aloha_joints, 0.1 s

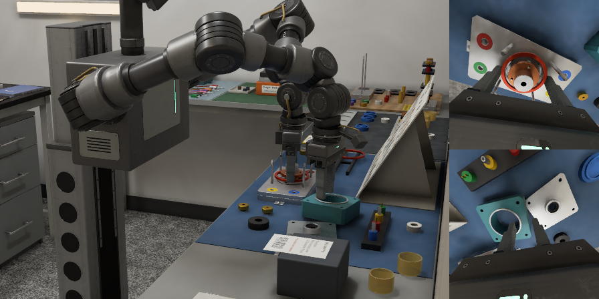R joints 118 6 -128 75 -63 36 -12, 615 -139 79, 0 0 -100, -18 -98 0, 34. L joints 118 6 -117 105 -60 21 20, 482 57 49, 0 0 -100, 21 -98 0, 91. Torso joints 576. Base. Camera 908 -1486 566, -36 89 -28, 93 37 0
[2.059, 0.102, -2.036, 1.825, -1.054, 0.371, 0.343, 0.82, 2.055, 0.113, -2.243, 1.303, -1.101, 0.622, -0.215, 0.31, 0.576, 0.000, 0.000, 0.000]

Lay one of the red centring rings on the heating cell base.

[2.055, 0.104, -2.039, 1.826, -1.053, 0.366, 0.341, 0.78, 2.055, 0.113, -2.243, 1.302, -1.101, 0.622, -0.216, 0.31, 0.576, 0.000, 0.000, 0.000]
